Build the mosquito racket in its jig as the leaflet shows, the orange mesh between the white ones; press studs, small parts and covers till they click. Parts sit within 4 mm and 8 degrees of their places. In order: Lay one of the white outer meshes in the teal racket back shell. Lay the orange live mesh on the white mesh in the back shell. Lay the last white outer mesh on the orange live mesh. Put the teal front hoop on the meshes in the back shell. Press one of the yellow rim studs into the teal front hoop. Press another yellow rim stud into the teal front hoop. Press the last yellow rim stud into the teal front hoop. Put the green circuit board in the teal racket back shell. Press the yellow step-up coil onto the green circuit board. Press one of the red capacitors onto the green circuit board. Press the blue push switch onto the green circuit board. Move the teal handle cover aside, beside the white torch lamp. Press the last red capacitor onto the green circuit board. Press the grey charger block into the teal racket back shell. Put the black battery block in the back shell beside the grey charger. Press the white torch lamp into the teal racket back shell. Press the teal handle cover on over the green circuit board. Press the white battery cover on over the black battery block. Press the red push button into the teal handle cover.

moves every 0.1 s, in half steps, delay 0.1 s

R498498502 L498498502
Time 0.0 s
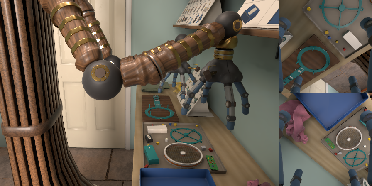C518 R568566425500600500493500600195t500390679i609500679m500609679r391500679e475532395 L560589556500600500507500400195t500610679i610500679m500390679r390500679e461553559

Ri503500499r497500499
Ri513500494r487500494
Ri523500489r477500489
Ri526500486r474500486
Ri522500486r478500486
Ri515500488r485500488
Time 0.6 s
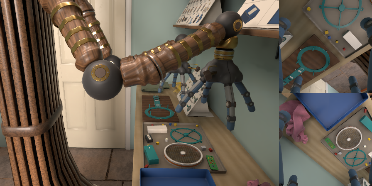C518 R568566425500600500493500600195t500390679i634500667m500609679r366500667e475532395 L560589556500600500507500400195t500610679i610500679m500390679r390500679e461553559

Ri509500492r491500492
hold
Rt500501500
R493502503t500506500m500494500 L490500508e499498485
R489508502t500511500m500489500e498496491 L480502520e488500469
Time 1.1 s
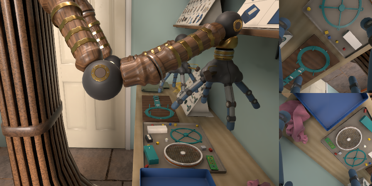C518 R568566425500600500493500600195t500391679i645500658m500609679r355500658e475532395 L560589557500600500507500400195t500610679i610500679m500390679r390500679e461553559

R487510502498502500500t500511500m500489500e495492485 L471502525e481502462
R488510500t500509500m500489500e493492484 L468502528e480502466
R485516501500502500500t500506500m500489500e491494486 L458506537e476504467
R485518501t500505500m500489500e489494482 L450508547e470506466
R485518503500502500500t500505500m500489500e490492480 L442508554e467506469
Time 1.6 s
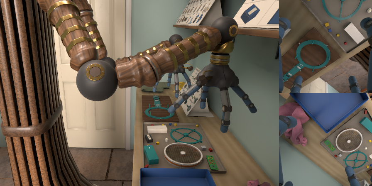C518 R565570425500600500494500600165t500406679i646500657m500591679r354500657e472531391 L551590565500600500507500400195t500610679i610500679m500390679r390500679e454554551

R484520501500504500500t500507500m500489500e488488477 L433508562e463506472
R480524500t500508500m500489500e485488475 L425510569e462506478
R480526500502502500500t500508500m500489500e485486475 L423512570e463508482
R480526500500504500500t500508500m500489500e487484473 L423512570e466508487
R480524500500504500500t500508500m500489500e489482473 L425510571e469506492
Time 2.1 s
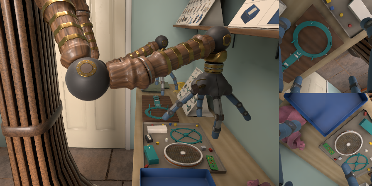C518 R561577425500600500497500600138t500417679i646500657m500575679r354500657e467529385 L532593582501600500507500400195t500610679i610500679m500390679r390500679e442558546

R480526500t500508500m500488500e488486477 L425510571e471504492
R481526502502502500500t500508500m500488500e486498489 L423508568e480498480
R480526500500504500500t500508500m500488500 L420508566e494490458
R480524500t500510500m500487500 L418506561e512480441
R480524500500502500500t500511500m500487500 L417502559e525472438
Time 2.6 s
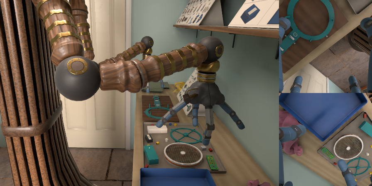C518 R556585425500600500500500600109t500430679i646500657m500558679r354500657e463528381 L512595601501600500507500400195t500610679i610500679m500390679r390500679e434558541

R480526500500504500500t500512500m500487496 L415500559e536468444
R482526500t500512499m500487490 L413498556e545466450
R481526502500502500500t500513500m500488488 L412494554e553466458
R479526502500504500500t500513499m500488488 L410492552e562464467
R480526500t500512494m500489492 L409492549e567462479
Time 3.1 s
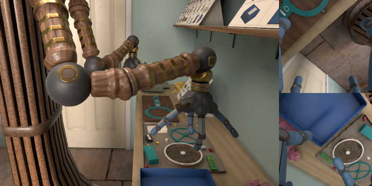C518 R551593424500600500503500600069t500449679i646500657m500537669r354500657e457532382 L488595616501600500507500400195t500610679i610500679m500390679r390500679e443550526

R479524502500502500500t500512489m500489496 L409488547e573462490
R480524500500504500500t500511487 L407486545e579464503
R480526500t500511490 L408486543e582466518
R480526500500502500500t500510494 L408486543e585468535
R482526500500504500500m500499500 L409486545e584472551
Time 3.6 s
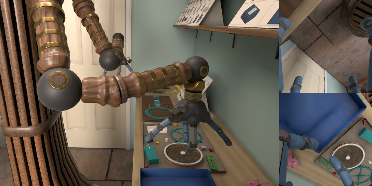C518 R546601424500600500506500600038t500468664i646500657m500525663r354500657e450536383 L463592628501600500507500400195t500610679i610500679m500390679r390500679e463541525

R481526502t500505499 L407486545e568484567
R480524500498502500500t500504500 L407486545e528512573
R477524502498504500500t500496501i499500502m500494497r501500502 L406486544
R480524500t500502500i501500500m500499500r499500500 L408488543e479538575
R480526500500502500500m500501500 L419490537e502518574
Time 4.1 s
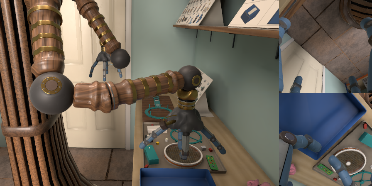C518 R541608424500600500509500600030t500472663i646500658m500522662r354500658e444539385 L438588639500600500507500400195t500610679i610500679m500390679r390500679e474542544

R484522499500502500500 L439492529500500500500e522500565
R492512500 L470496517e517494536
R498504502
hold
hold
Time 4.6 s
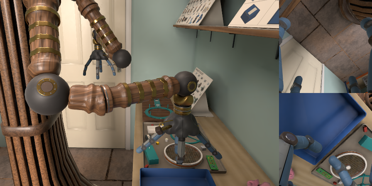C518 R539612424500600500510500600029t500476663i645500658m500524663r355500658e441540386 L427587644500600500507500400195t500610679i610500679m500390679r390500679e475544557

hold
R496496501
R496494501 L495500503
R495496503
hold
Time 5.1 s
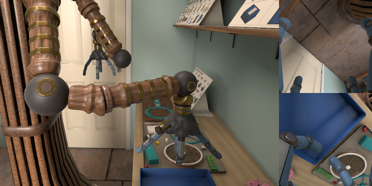C518 R538612423500600500510500600029t500476663i645500658m500525663r355500658e441540386 L427587644500600500507500400195t500610679i610500679m500390679r390500679e475544557

R498498502
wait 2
L498502502
R498496502e504506499 L497508504e502506500
Re505512497 L498514502e502514500
Re505516495 L498520502e500520498
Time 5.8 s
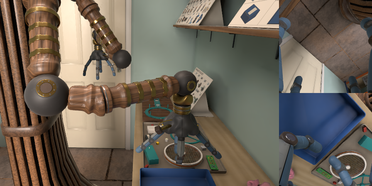C518 R538612424500600500510500599029t500476663i645500658m500525663r355500658e441541386 L427588644500600500507500400195t500610679i610500679m500390679r390500679e475545557

Re505520495 L498524502e500524498
Re507524493 L498530502e500530498
Re509528494 L498534502e500534498
R498496502e510530492 L498536502e502536498
Re510530492 L498538502e502538498
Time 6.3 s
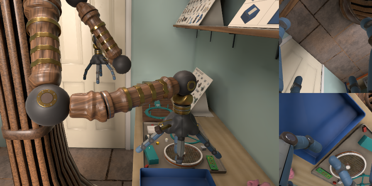C518 R538612424500600500510500600029t500476663i645500658m500525663r355500658e442547384 L427596644500600500507500400195t500610679i610500679m500390679r390500679e475552557

Re512530492 L498540502e500540498
Re512530492 L498542502e500540498
Re512530492 L498542502e502540498
Re514532493 L498538502e502540498
R498500502e513528494 L498534502e500536498
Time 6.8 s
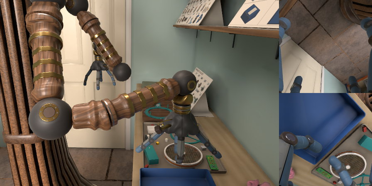C518 R538612424500600500510500599029t500476663i645500658m500525663r355500658e443556382 L427607644500600500507500400195t500610679i610500679m500390679r390500679e475563557

Re511524494 L498530502e500530498
Re511518496 L498526502e500524498
Re509516496 L498522502e500520498
L498514502e502514498
R498500502 L498508502e502506498
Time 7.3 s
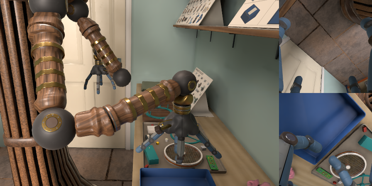C518 R538612423500600500510500599029t500476663i645500658m500525663r355500658e445562380 L427614644500600500507500400195t500610679i610500679m500390679r390500679e475571557

Le500500498
hold
hold
hold
B501502500
B503509499
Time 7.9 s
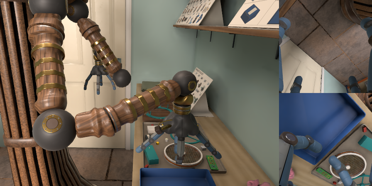C518 R538612423500600500510500599029t500476663i645500658m500525663r355500658e446563380 L427615644500600500507500400195t500610679i610500679m500390679r390500679e475572557

B506520497
B509530496
B511539495
B514547494
B516553492
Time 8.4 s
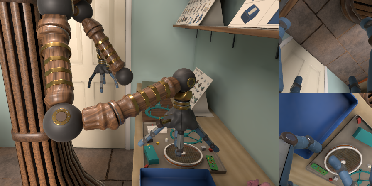C518 R540612437500600500511500599029t500476663i645500658m500525663r355500658e447563392 L432615659500600500506500400195t500610679i610500679m500390679r390500679e478573570

B518558492
B519561492
B519563491
B519564491
B519562492
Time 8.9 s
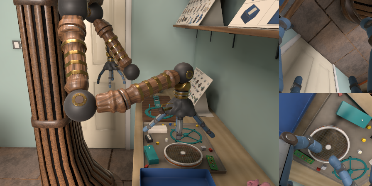C518 R546612466500600500515500599029t500476663i645500658m500525663r355500658e451563423 L445615691500600500503500400195t500610679i610500679m500390679r390500679e488572599

B518559492
B516554492
B514548493
B512540495
B509531496
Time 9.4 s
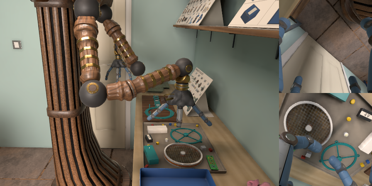C518 R551612493500600499517501598029t500476663i645500658m500525663r355500658e455563453 L457615721500600500500500400195t500610679i610500679m500390679r390500679e498572628

B506521497
B503511498
hold
hold
hold
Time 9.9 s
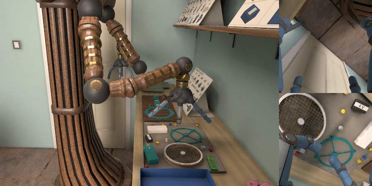C518 R553612499500600499518501598029t500476663i645500658m500525663r355500658e457563463 L460615728500600500499500400195t500610679i610500679m500390679r390500679e501572638

hold
hold
hold
hold
hold
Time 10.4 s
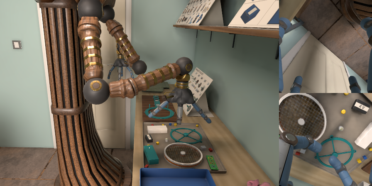C518 R553612499500600500518500598029t500476663i645500658m500525663r355500658e457563463 L460615728500600500499500400195t500610679i610500679m500390679r390500679e501572637

hold
R498484500e510480481 L474512501e520488514
R500470496e514458461 L447524502e540478535
R505464476500506500500e516440447 L427534504e548474556
R511468453502514500500e513426439 L417538505e546474574
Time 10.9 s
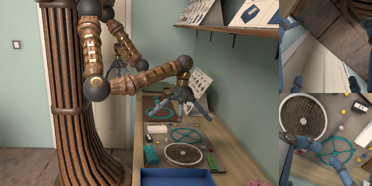C518 R553608497500600499519501598029t500476663i645500658m500525663r355500658e458558459 L453618728500600500499500400195t500610679i610500679m500390679r390500679e505570641

R516482431502520500500e506434448 L411538502e539476585
R519502420502524500500e499466474 L411540502e513492578
R518532430500528500500 L411540502e478518556
R512558449500528498500 L409540502
R505572474500524498500 L411540502
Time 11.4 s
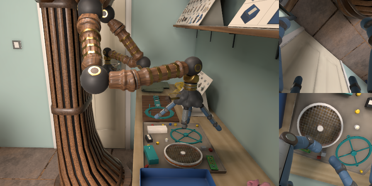C518 R558610479499600500540500592029t500476663i645500658m500525663r355500658e459547449 L429629728501600500499500400195t500610679i610500679m500390679r390500679e509569662

R499570494498520500500 L411540502
R498554502498512500500 L411540502
R498536504498506498500 L413540502
R498518502 L413540502
L413538502
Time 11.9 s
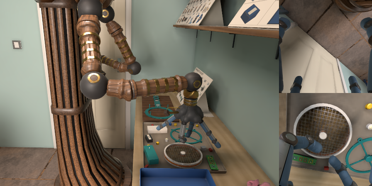C518 R558625477500600501551500586029t500476663i645500658m500525663r355500658e457554455 L405640728500600499499499400195t500610679i610500679m500390679r390500679e491580670

L423534501e454516531
L439526501e479502544
L468514502e494498532
L490504503
hold
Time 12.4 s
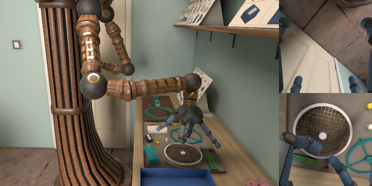C518 R558625477500600500551500586029t500476663i645500658m500525663r355500658e457554455 L390647728501600500499500400195t500610679i610500679m500390679r390500679e479585677

L500500500
hold
hold
R489510493
R481524486
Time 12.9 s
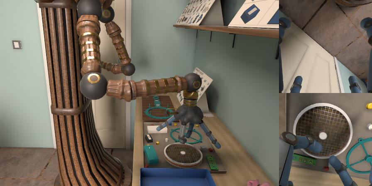C518 R558626477500600500551500586029t500476663i645500658m500525663r355500658e457554455 L390647728500600500499500400195t500610679i610500679m500390679r390500679e480584678

R483538486
R491548493
R496552500
R498548502
R498536502e503504506
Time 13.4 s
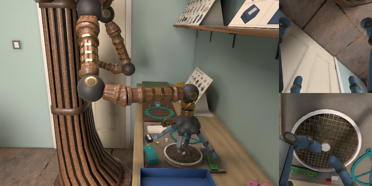C518 R556638474500600501551500586029t500476663i645500658m500525663r355500658e453558457 L390647728500600500499500400195t500610679i610500679m500390679r390500679e480584678

R498522502
R498508502
hold
hold
Rt500502500i501500499m500497500r499500499
Rt500505500m500495500
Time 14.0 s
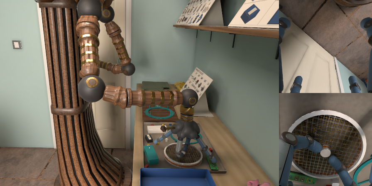C518 R556643474500600500551500586029t500476663i645500658m500525663r355500658e454558458 L390647728500600500499500400195t500610679i610500679m500390679r390500679e480584678

hold
Rt500505500m500495500
Rt500505500m500495500
Rt500501500m500499500
Rt500501498i500500499m500497497r500500499
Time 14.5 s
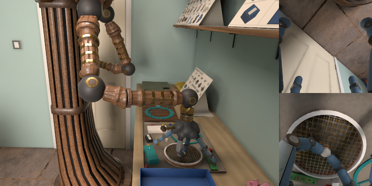C518 R556642474500600500551500586018t500482664i644500659m500520664r356500659e454558458 L390647728500600500499500400195t500610679i610500679m500390679r390500679e480584678

Rt500502497i496500503m500494495r504500503
Ri493500505m500495496r507500505
Rt500503498i494500504r506500504
Ri497500502m500495498r503500502
hold
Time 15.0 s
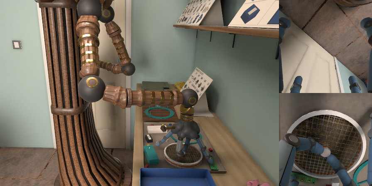C518 R556642474500600500551500586017t500482662i632500669m500519662r368500669e454558458 L390647728500600500499500400195t500610679i610500679m500390679r390500679e480584678

Ri502500498r498500498
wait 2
R498496500
R498492500
R498486502
R498480502
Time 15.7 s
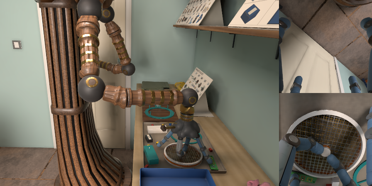C518 R556642474500600500551500586017t500481662i627500673m500518663r373500672e453558458 L390647728500600500499500400195t500610679i610500679m500390679r390500679e480584678

R498472500
R498470500
R500480502
hold
hold
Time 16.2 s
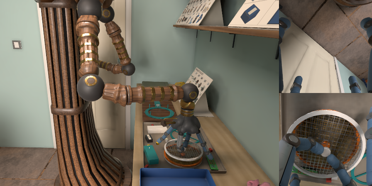C518 R556636474500600500551500586017t500481662i627500673m500518663r373500673e453557457 L390647728500600500499500400195t500610679i610500679m500390679r390500679e480584678

hold
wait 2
R498468502
R497438510
R494432538
R488442569
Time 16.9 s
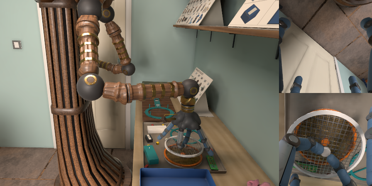C518 R556630475500600500551500586017t500481662i627500673m500518663r373500673e453555455 L390647728500600500499500400195t500610679i610500679m500390679r390500679e480584678

R485464593
R486486605
R486498609e523524527
R486500607e525524527
R484500607500502500500e526526533
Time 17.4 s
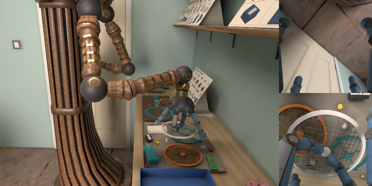C518 R553622499500600500551500586017t500482662i627500673m500518663r373500673e456559459 L390647728500600500499500400195t500610679i610500679m500390679r390500679e480584678

R484498607
R484498607
R484498607e543510527
R484500607e554498518
R486500605e561490515
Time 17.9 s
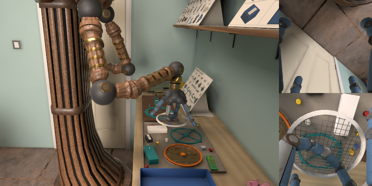C518 R549622529500600500552500585017t500482662i627500673m500518663r373500673e465565468 L390647728500600500499500400195t500610679i610500679m500390679r390500679e480584678

R484500605502500500500e564492523
R484498605e556506541
R484498605e560504543
R484498605502502500500e566496542
R484500605e558504555
